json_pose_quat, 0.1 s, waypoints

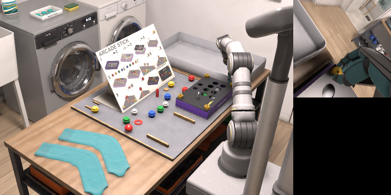R 302 -420 81, 21 4 -98, -95 -21 -21, 16, tips 12 24 104, 18 54 105, 4 52 105. Base. Camera -305 1063 1023, 50 -66 -55, -79 -61 1
{"arm": {"position": [0.302, -0.420, 0.081], "rotation": [0.084, -0.774, 0.624, -0.068], "gripper": 0.016, "thumb": [0.012, 0.024, 0.104], "index": [0.018, 0.054, 0.105], "middle": [0.004, 0.052, 0.105]}, "base": [0.000, 0.000, 0.000]}

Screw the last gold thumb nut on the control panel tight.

{"arm": {"position": [0.302, -0.420, 0.080], "rotation": [0.058, -0.568, 0.817, -0.084], "gripper": 0.001, "thumb": [0.014, 0.029, 0.103], "index": [0.018, 0.051, 0.104], "middle": [0.004, 0.049, 0.104]}, "base": [0.001, 0.000, 0.000]}
